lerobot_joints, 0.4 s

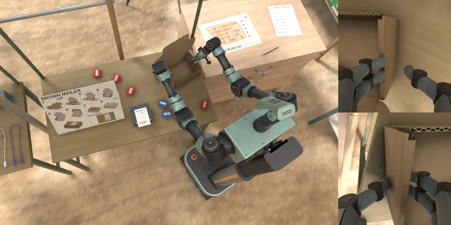R joints 43 -5 67 14 -98 -89, 659 -117 38, 18 33 -93, -13 94 31, 16, tips 0 -13 144, 12 21 146, -12 19 147. L joints 48 -5 68 13 -110 -78, 642 133 83, 8 -27 -96, -5 96 -27, 26, tips 0 22 145, 12 -22 147, -12 -21 147. Torso joints 695. Base. Camera 40 595 1601, 24 -22 -95, -54 -84 6
{"right_j1.pos": 43.3, "right_j2.pos": -5.5, "right_j3.pos": 67.2, "right_j4.pos": 14.5, "right_j5.pos": -98.5, "right_j6.pos": -88.8, "right_grip.pos": 13, "right_thumb_x.pos": 0.0, "right_thumb_y.pos": -12.9, "right_thumb_z.pos": 144.0, "right_index_x.pos": 11.5, "right_index_y.pos": 20.9, "right_index_z.pos": 146.0, "right_middle_x.pos": -11.5, "right_middle_y.pos": 19.2, "right_middle_z.pos": 146.6, "left_j1.pos": 48.2, "left_j2.pos": -5.1, "left_j3.pos": 68.3, "left_j4.pos": 12.6, "left_j5.pos": -110.5, "left_j6.pos": -77.7, "left_grip.pos": 21, "left_thumb_x.pos": 0.0, "left_thumb_y.pos": 22.2, "left_thumb_z.pos": 145.3, "left_index_x.pos": 11.5, "left_index_y.pos": -21.6, "left_index_z.pos": 146.7, "left_middle_x.pos": -11.5, "left_middle_y.pos": -20.9, "left_middle_z.pos": 147.0, "t1.pos": 694.5, "forward.pos": 0.0, "left.pos": 0.0, "turn_left.pos": 0.0}

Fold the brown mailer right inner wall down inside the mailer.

{"right_j1.pos": 44.2, "right_j2.pos": -1.1, "right_j3.pos": 63.7, "right_j4.pos": 27.0, "right_j5.pos": -96.9, "right_j6.pos": -90.2, "right_grip.pos": 1, "right_thumb_x.pos": 0.0, "right_thumb_y.pos": 2.3, "right_thumb_z.pos": 137.2, "right_index_x.pos": 11.5, "right_index_y.pos": 6.7, "right_index_z.pos": 141.1, "right_middle_x.pos": -11.5, "right_middle_y.pos": 3.4, "right_middle_z.pos": 140.9, "left_j1.pos": 47.3, "left_j2.pos": -5.6, "left_j3.pos": 67.5, "left_j4.pos": 10.8, "left_j5.pos": -109.3, "left_j6.pos": -78.3, "left_grip.pos": 21, "left_thumb_x.pos": 0.0, "left_thumb_y.pos": 22.5, "left_thumb_z.pos": 145.2, "left_index_x.pos": 11.5, "left_index_y.pos": -20.2, "left_index_z.pos": 149.1, "left_middle_x.pos": -11.5, "left_middle_y.pos": -20.8, "left_middle_z.pos": 147.0, "t1.pos": 693.7, "forward.pos": 0.0, "left.pos": -0.1, "turn_left.pos": 0.0}
